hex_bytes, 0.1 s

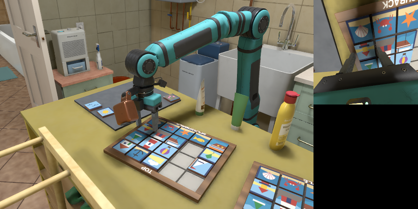R -32 471 730, 7 100 -4, 81 -8 -58, 63. Camera 507, 0 47 88, 100 -1 0

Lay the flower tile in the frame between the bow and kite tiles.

8887E37C080C80482D65C
